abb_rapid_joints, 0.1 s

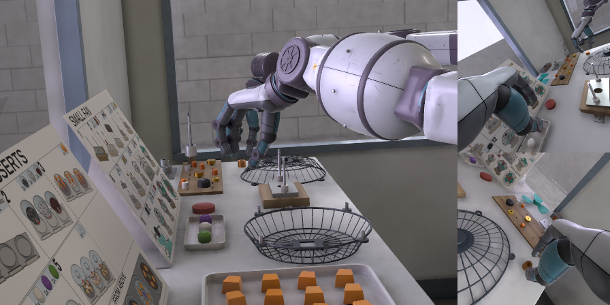R joints 122 74 -89 100 91 -51 -4, 766 -424 47, -1 0 -100, 87 50 -1, 15, tips 22 33 153, 23 83 155, 9 54 93. L joints 116 59 -76 120 66 -43 26, 744 97 147, 25 -24 -94, -69 64 -35, 40, tips 22 -28 153, 30 -88 154, 6 -88 154. Torso joints 278. Base. Camera 707 1263 386, 5 -98 -20, -100 -4 -5
T_ROB_R: MoveAbsJ [122.1,73.9,-89.1,100.1,90.9,-50.6,-4.4], vmax, fine, tool0;
T_ROB_R: g_MoveTo 15.2;
T_ROB_R: Set_thumb [21.8,33.0,153.4];
T_ROB_R: Set_index [23.0,83.1,155.3];
T_ROB_R: Set_middle [8.8,54.0,92.6];
T_ROB_L: MoveAbsJ [115.8,58.7,-76.0,119.8,66.4,-43.0,25.5], vmax, fine, tool0;
T_ROB_L: g_MoveTo 40.2;
T_ROB_L: Set_thumb [21.6,-27.7,153.3];
T_ROB_L: Set_index [29.6,-88.3,154.4];
T_ROB_L: Set_middle [6.1,-88.4,154.3];
Set_torso [277.8];
Set_base [0.0,0.0,0.0];

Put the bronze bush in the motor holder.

T_ROB_R: MoveAbsJ [120.7,73.8,-89.3,100.1,90.2,-49.2,-4.3], vmax, fine, tool0;
T_ROB_R: Set_thumb [21.7,33.1,153.4];
T_ROB_R: Set_index [22.9,83.0,155.3];
T_ROB_R: Set_middle [8.8,53.9,93.0];
T_ROB_L: g_MoveTo 39.9;
T_ROB_L: Set_thumb [21.8,-27.7,153.3];
T_ROB_L: Set_index [29.6,-87.6,154.0];
T_ROB_L: Set_middle [6.1,-87.6,154.5];
Set_base [-0.1,0.0,0.0];
